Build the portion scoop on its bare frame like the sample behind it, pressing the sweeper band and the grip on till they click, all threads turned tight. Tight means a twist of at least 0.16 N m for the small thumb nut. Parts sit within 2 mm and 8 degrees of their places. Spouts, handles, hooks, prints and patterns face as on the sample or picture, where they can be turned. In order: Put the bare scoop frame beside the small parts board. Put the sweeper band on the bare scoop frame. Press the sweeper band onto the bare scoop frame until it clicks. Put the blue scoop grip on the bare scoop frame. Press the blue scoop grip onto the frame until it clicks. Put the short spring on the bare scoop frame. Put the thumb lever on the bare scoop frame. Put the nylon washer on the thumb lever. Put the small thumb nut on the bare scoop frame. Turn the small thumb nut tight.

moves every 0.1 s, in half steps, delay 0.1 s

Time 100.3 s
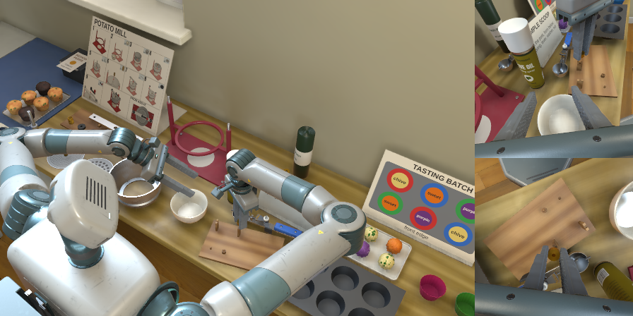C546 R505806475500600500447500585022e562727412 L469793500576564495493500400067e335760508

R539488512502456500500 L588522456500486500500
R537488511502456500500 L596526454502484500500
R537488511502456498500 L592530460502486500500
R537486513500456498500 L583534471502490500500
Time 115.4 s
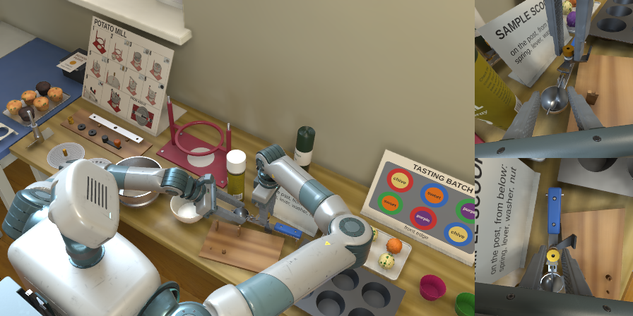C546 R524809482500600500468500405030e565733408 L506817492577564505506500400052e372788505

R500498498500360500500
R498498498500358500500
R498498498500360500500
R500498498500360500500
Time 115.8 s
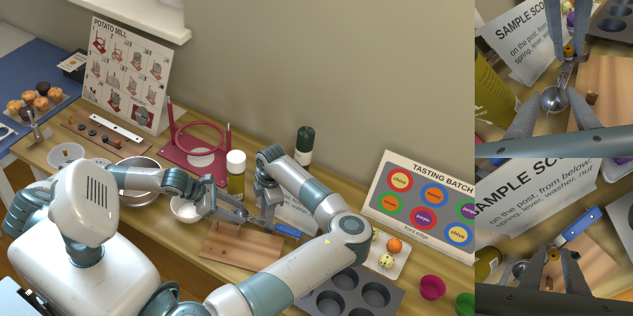C546 R524809482500600499548499412030e565732408 L506817492577564505506500400052e372788504

R500498498500360502500
R500498498500358502500
R500498498500360502500e500494500
R500498498502360500500
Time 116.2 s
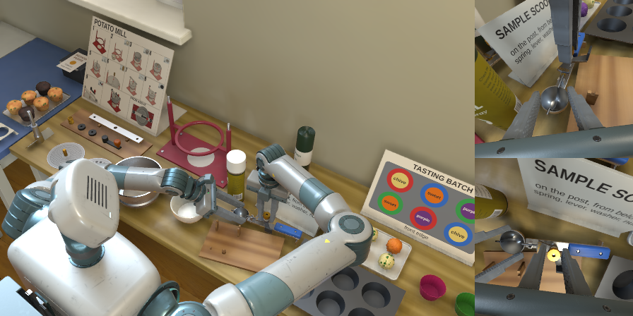C546 R524809482500600499597500477030e565731408 L506817492577564505506500400052e372788504

R500498498502360500500
R498498498500358500500
R498498498500358500500
R498498498500360500500
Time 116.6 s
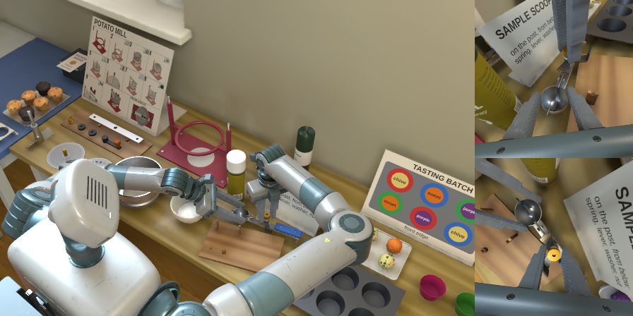C546 R524810482500600500582500557030e565730409 L506817492577564505506500400052e372788505

R500498498500360502500
R500498498500360502500e498496504
R500498498500360502500
R500498498500360500500
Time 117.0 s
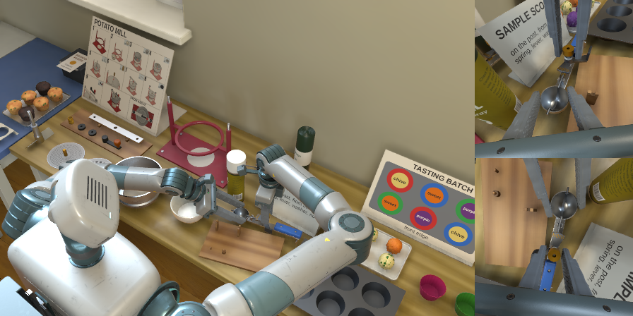C546 R524809483500600500513500599030e565730409 L506817492577564505506500400052e372788505

R498498498500360500500
R498498498500360500500
R498498498500358500500
R500498496500358500500
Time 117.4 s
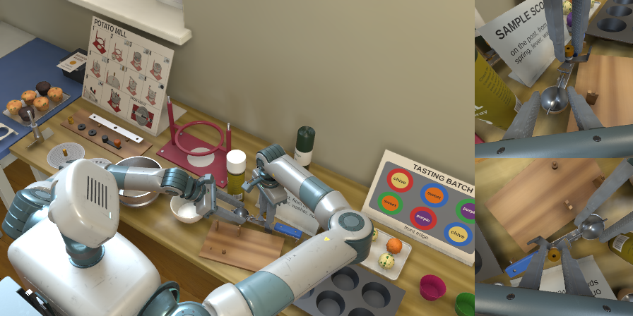C546 R524809483500600500435500576030e565729409 L506817492577564505506500400052e372788505

R500498496500360500500e498494504
R500498496500360500500
R498498498500360500500
R498498498500374502487
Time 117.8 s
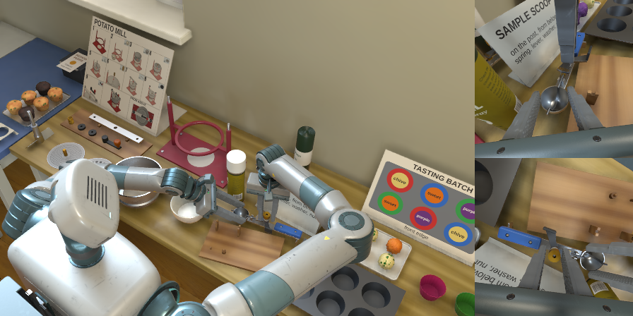C546 R524809482500600500400500503030e565728409 L506817492577564505506500400052e372788505

R498498500500452500500
R500498498500540500500
R498498498500606500500
R500498498500632500492
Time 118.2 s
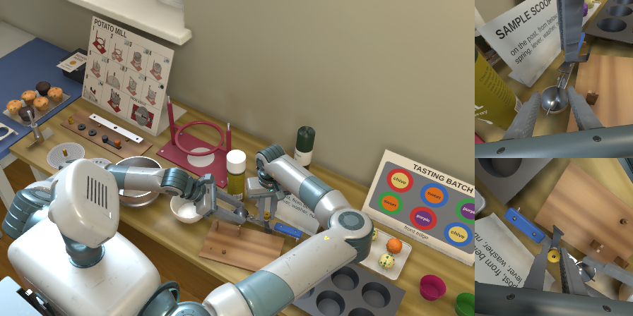C546 R524809482500600499400500503022e565729409 L506817492577564505506500400052e372788505

R500498498500640500500e498498504
R500498498500640498500
R500498498500642498500
R500498498500640498500
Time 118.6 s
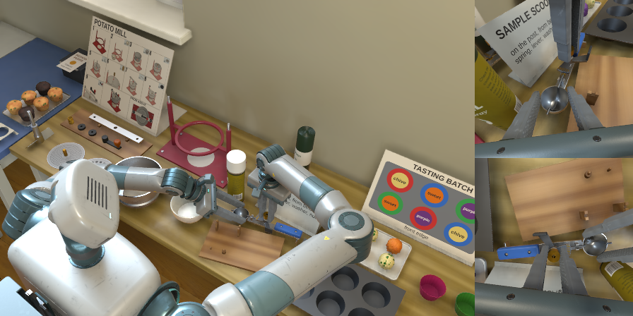C546 R524810483500600500435500576022e565729409 L506817492577564505506500400052e372788505

R500498498500640498500
R500498496500640498500
R500498496498642498500
R500498496498642500500
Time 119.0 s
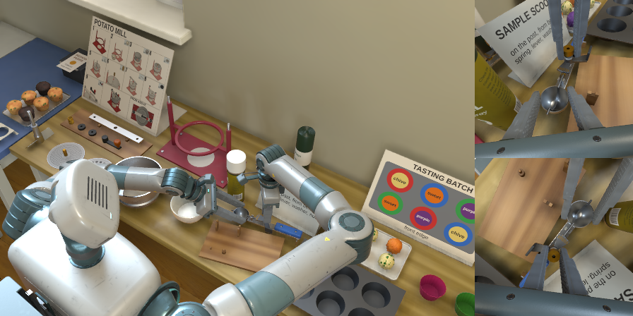C546 R524810483500600500513500599022e565730408 L506817492577564504506500400052e372788505

R500498496498640500500
R500498496498640500500
R500498496498640500500e498502502
R500498496498642500500
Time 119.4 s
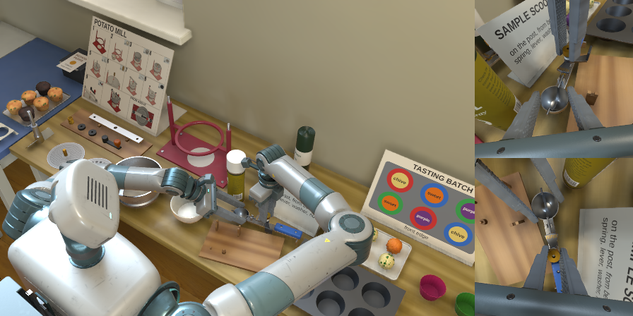C546 R524810483500600500582500557022e565731408 L506817491577564504505500400052e372788505

R500498496498642500500
R500498496498640500500
R500498496498640500500
R498498496500640500500
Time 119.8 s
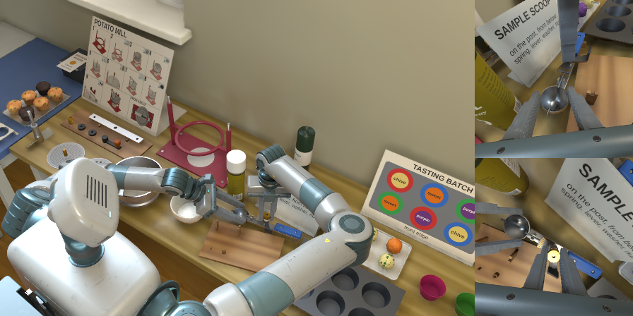C546 R524810483500600500597500477022e565731408 L506817491577564504505500400052e372787504

R498498496500640500500e498504504
R498498496500640500500
R498498496498640500500
R498498498498642500500
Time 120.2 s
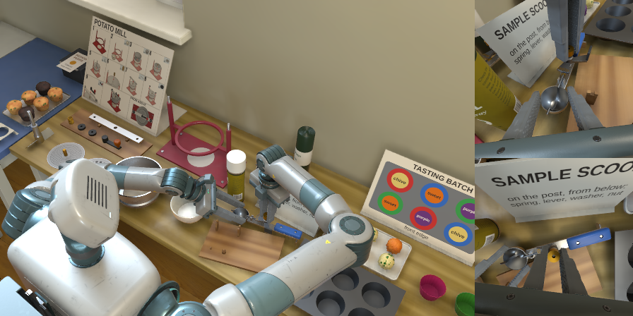C546 R524810483500600500549500413022e565732408 L506817491577564504505500400052e372788505

R498498498498642500500
R498498498500640500500e495502508
R498498496498640500500
R498498496498632500500
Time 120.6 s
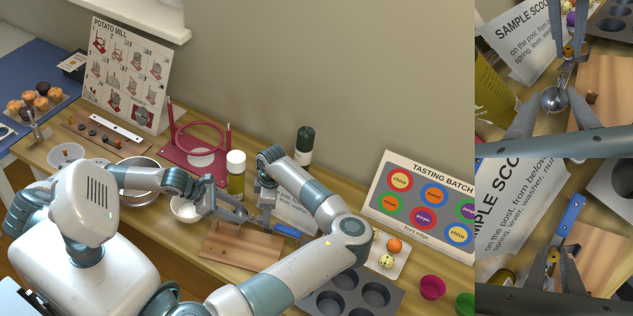C546 R524810483500600500468500405022e565732408 L506817492577564504506500400052e372788505

R498498498498594500500
R498498498498550500500
hold
hold
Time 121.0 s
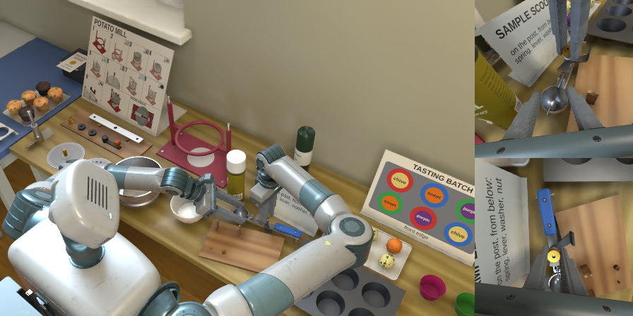C546 R524810483500600500432500426022e565733408 L506817492577564504506500400052e372788505

hold
R498498498500500500500
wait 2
R498498498500454500510
R498498498500408500509
R500498498500372500500
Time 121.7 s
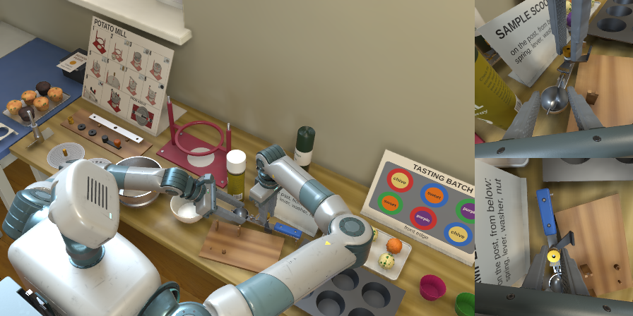C546 R524810483500600500442500418032e565733408 L506817492577564505506500400052e372788505

R500498496500362500500
R500498496500360500500
R500498496500360500500
R500498498500360500500e498492504
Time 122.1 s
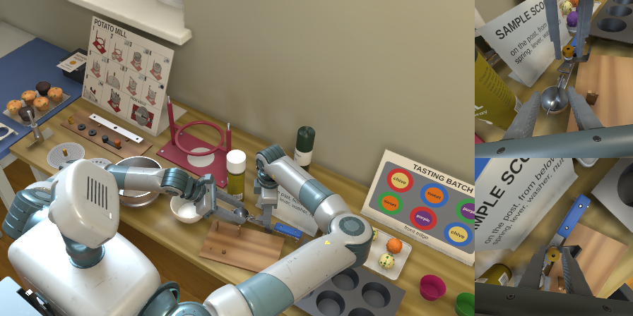C546 R524810482500600500519500402031e565732408 L506817492577564505506500400052e372788505

R500498498500360500500
R498498498500360500500
R498498498500360502500
R498498498500360502500
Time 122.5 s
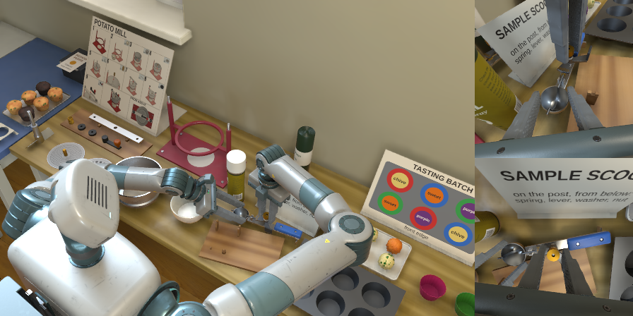C546 R524810482500600500585500448031e565731408 L506817492577564505506500400052e372788505

R500498498500358500500
R500498498500358500500
R500498498500360500500
R500498498500360502500e498496504
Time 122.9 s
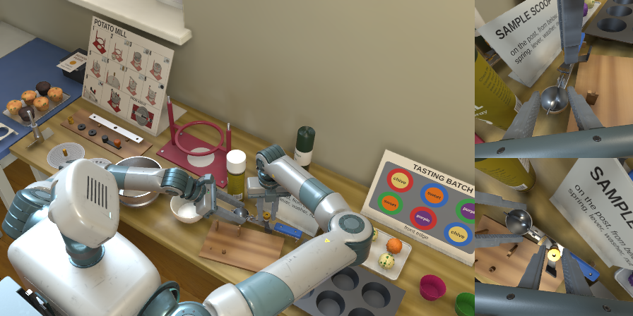C546 R524810482500600499596500529031e565731408 L506817492577564505506500400052e372788505

R500498498500360502500
R500498498500360500500
R498498498500360500500
R498498498500360500500
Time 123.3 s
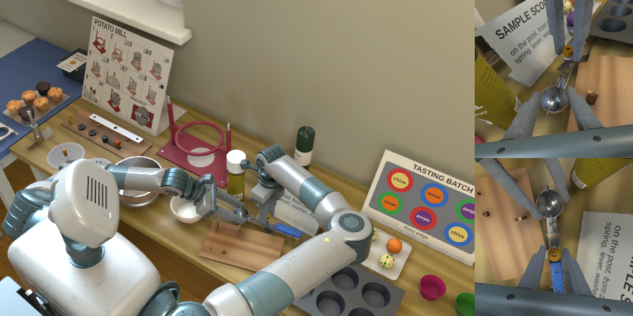C546 R524810482500600499543500590031e565730409 L506817492577564505506500400052e372788505

R498498498500358502500
R500498498500358502500e498496504
R500498498500360502500
R500498498500360500500
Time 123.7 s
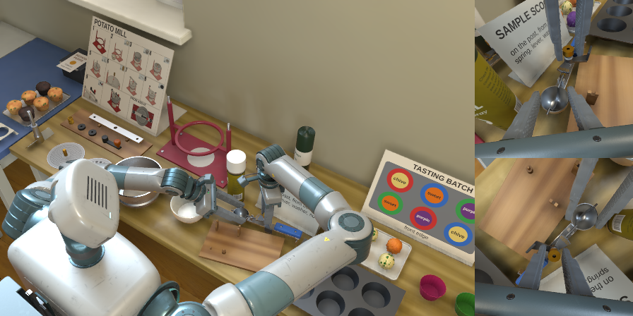C546 R524810483500600499462500592031e565729409 L506817492577564505506500400052e372788505

R498498498500360500500
R498498498500360500500
R498498498500360500500
R500498498500360500500
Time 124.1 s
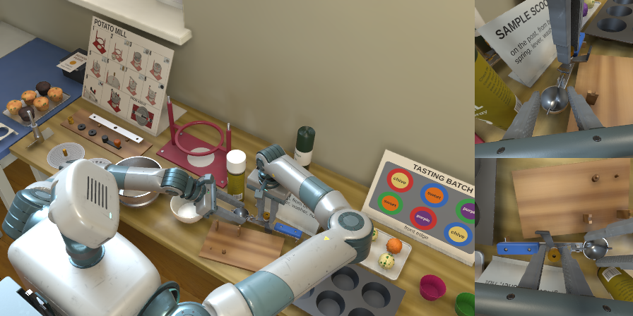C546 R524810483500600499406500534031e565729409 L506817492577564505506500400052e372788505

R500498498500374500486e498496504
R500498498500452500500
R498498498500540500500
R498498498500606500500
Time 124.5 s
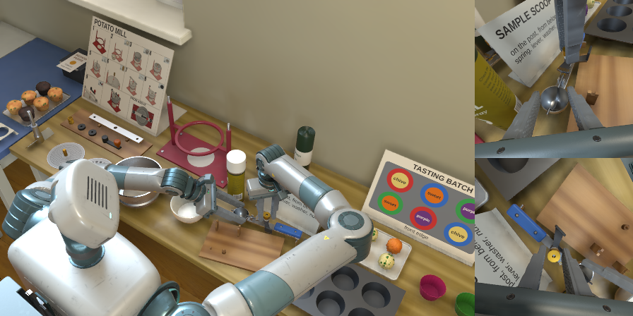C546 R524810483500600499402500480031e565728409 L506817492577564505506500400052e372788505

R498498498500632500500
R500498498502638500500
R500498498502640500500e500504500
R500498496500640500493
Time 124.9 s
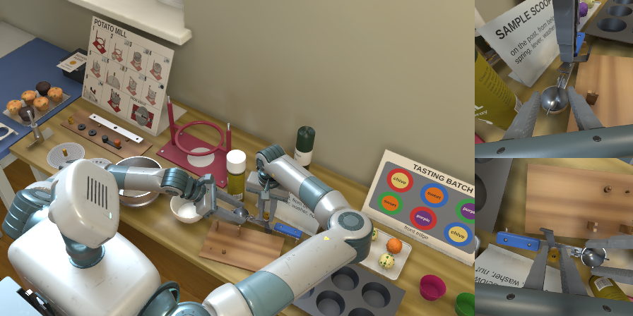C546 R524810483500600500415500552021e565729409 L506817492577564505506500400052e372788505

R500498496500640500500
R500500496500642498504
R500498498500642498500
R500498498498642498500e495502506
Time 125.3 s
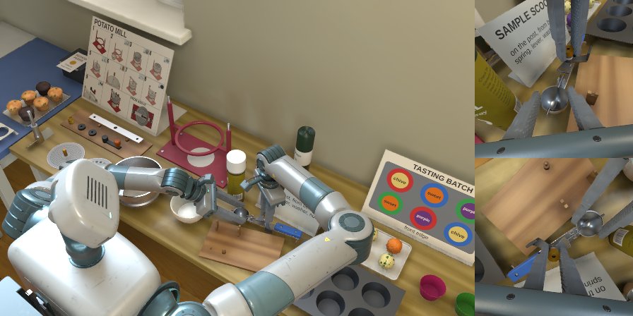C546 R524810483500600500482500598021e565730408 L506817492577564505506500400052e372788505

R500498496498640500500
R500498496500640500500
R500498496500640500500
R500498496500640500500e498502504
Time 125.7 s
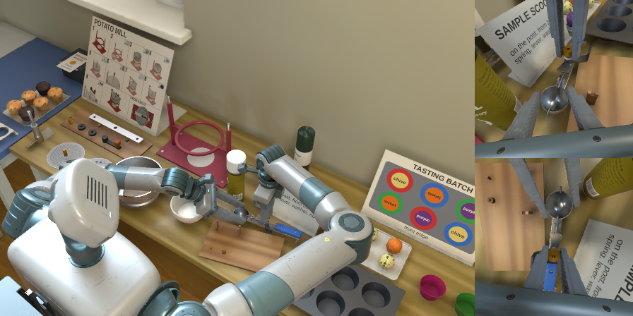C546 R524810483500600500561500580021e565730408 L506817492577564504506500400052e372788505

R500498496498640500500
R500500498498640500500
R500498498500642500500
R500498498500642498500
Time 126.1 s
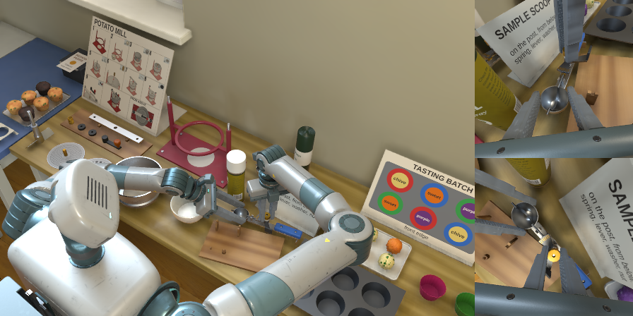C546 R524810483499600500600501509021e565731408 L506817492577564504506500400052e372788505

R498498496500640498500
R498500496498640498500
R498500496498640500500e498506502
R500500496498642500500
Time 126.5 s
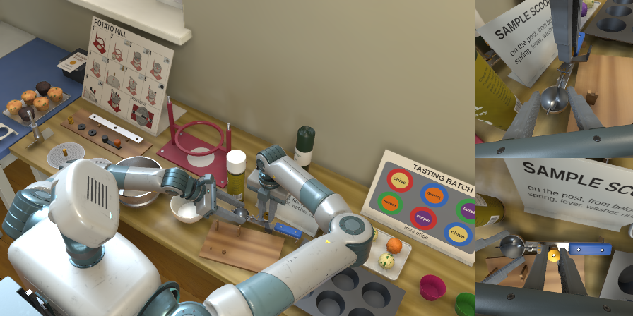C546 R524810483500600500573500432021e565732408 L506817492577564504506500400052e372788505

R500500498498640500500
R500500498498640498500
R500500496498640498500
R500500496498642498500e498506502
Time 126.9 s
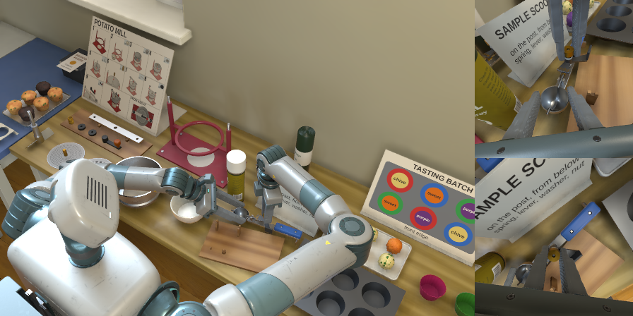C546 R524810483499600500499500400021e565733408 L506817492577564504506500400052e372788505

R500500496498634498500
R500500496498594500500
R500498496498550500500
hold
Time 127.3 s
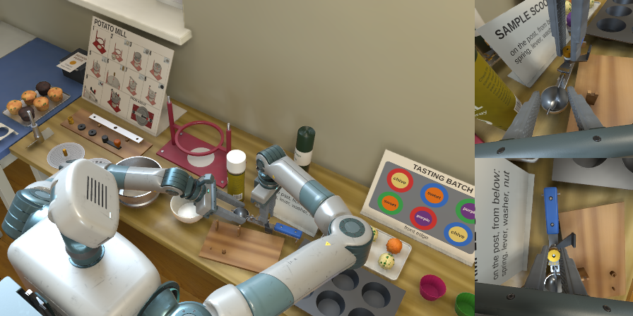C546 R524810483500600500435500424021e565734408 L506817492577564504506500400052e372788505

hold
hold
hold
R498498498500456500510
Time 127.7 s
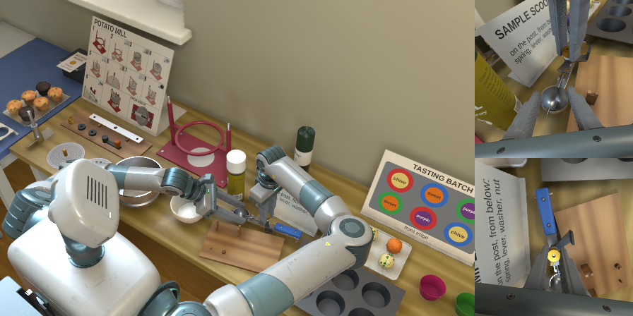C546 R524810483500600500432500427021e565734408 L506817492577564504506500400052e372788505

R498498498500412500509
R498498498500380500500
R500498498500372500500e497488506
R500498498500370500500
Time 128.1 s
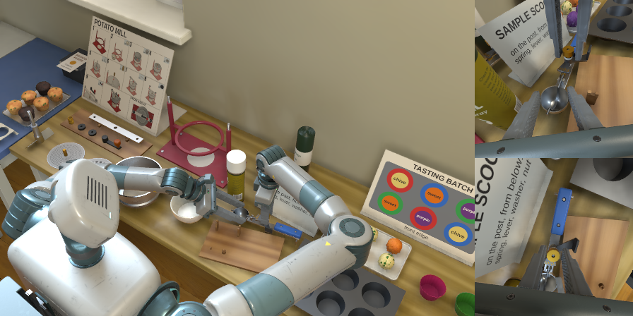C546 R524810482500600500484500401030e565733408 L506817492577564505506500400052e372788505

R500498498500370500500
R498498498500370500500
R498498498500370500500
R498498498500370500500
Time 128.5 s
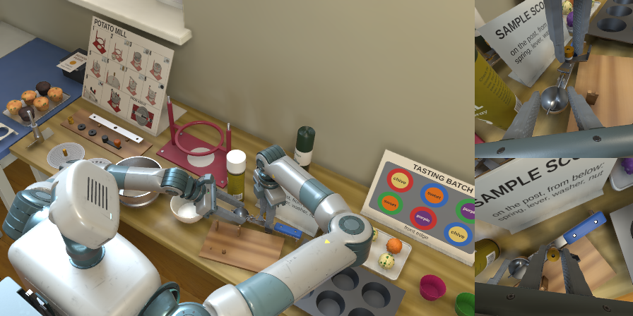C546 R524810482500600500557500418030e565732408 L506817492577564505506500400052e372788505

R500498498500370500500
R500498498500370500500
R500498498500370502500
R498498498500370502500e498492504
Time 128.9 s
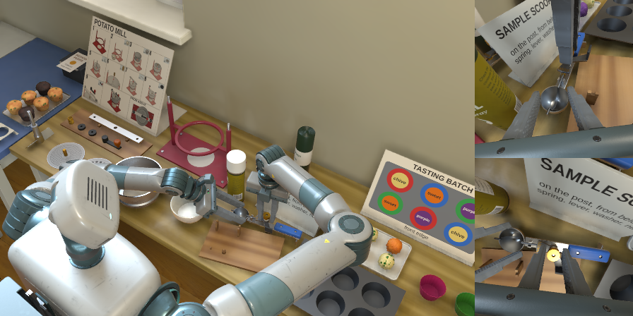C546 R524810482500600499598500481030e565731408 L506817492577564505506500400052e372788505

R498498498500370502500
R500498498502368500500
R500498498500368500500
R500498498500370500500
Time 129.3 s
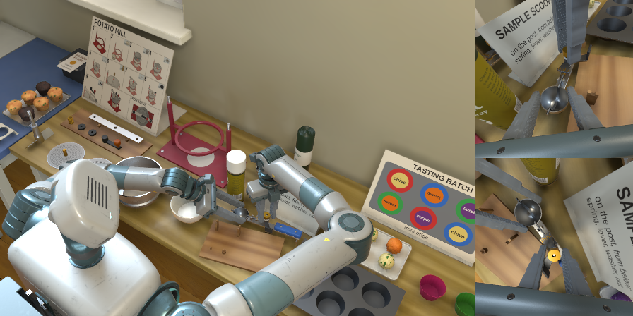C546 R524810482500600500583500556030e565730408 L506817492577564505506500400052e372788505

R500498498500370500500
R498498498500370502500
R498498496500370502500
R498498498500370500500
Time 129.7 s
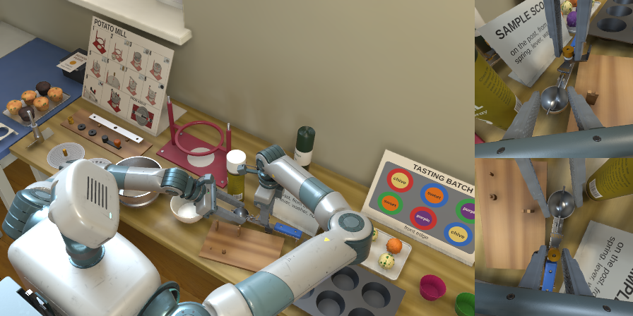C546 R524810483500600500520500598030e565730409 L506817492577564505506500400052e372788505

R500498498500370500500
R500498498500370500500e498492504
R500498498500382500486
R498498498500452500500
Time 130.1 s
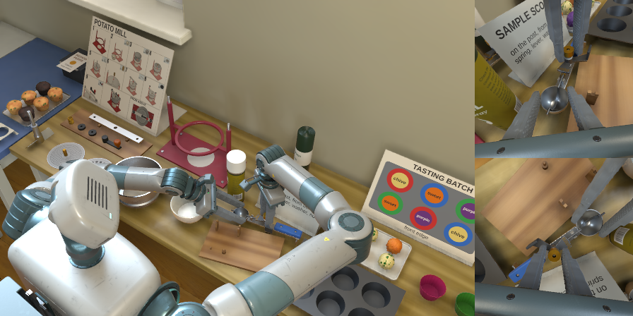C546 R524810483500600500448500585024e565729409 L506817492577564505506500400052e372788505

R498498498500530500500
R498498498500588500500
R498498496500612500500
R498498496500618500492
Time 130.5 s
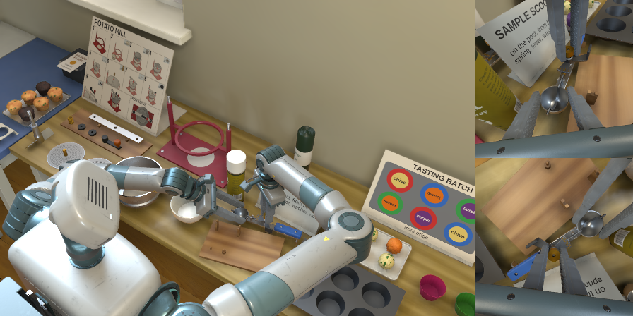C546 R524810483500600500477500597022e565729409 L506817492577564504506500400052e372788505

R500498496500620500500
R500498498500618500500
R500498498500618500500
R500498498500618500500
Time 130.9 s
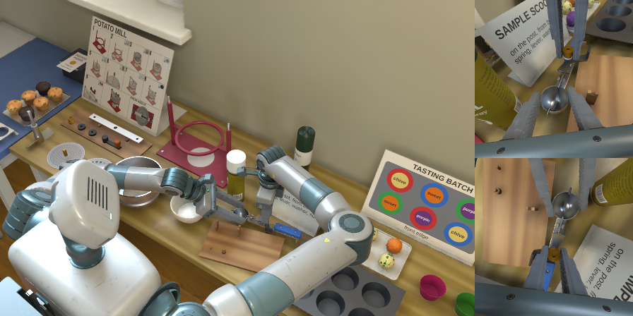C546 R524810483500600500545500589022e565730408 L506817492577564504506500400052e372788505

R500498498500620498500e495502506
R500498498498620498500
R500498498498612498500
R498498496500580500500
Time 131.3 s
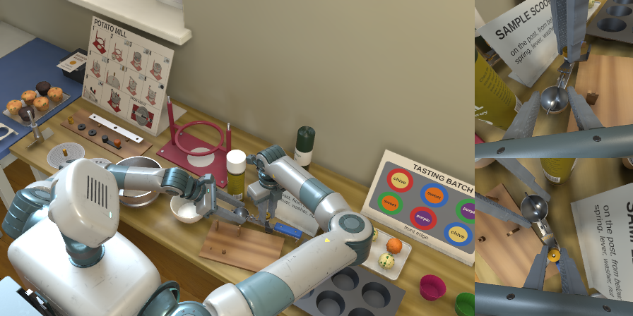C546 R524810483500600500592500539022e565731409 L506817492577564505506500400052e372788504

R498498496500542500500
hold
hold
hold
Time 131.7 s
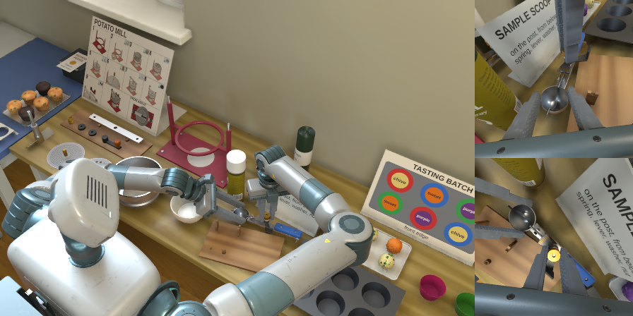C546 R524810482500600500598500522022e565731408 L506817492577564504506500400052e372788504

R500498498500546500500
R500498498500592500500e498500504
R500498498500626500500
R500498498500638498500
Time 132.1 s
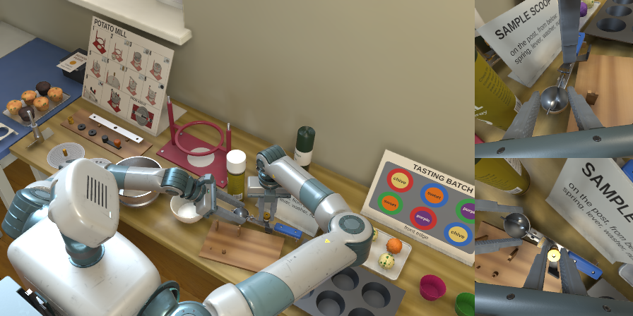C546 R524810482499600500598501481022e565731408 L506817492577564504505500400052e372788505

R500498498500640498500
R500498498500634498500
R500498498500596500500
R498498496500552500500
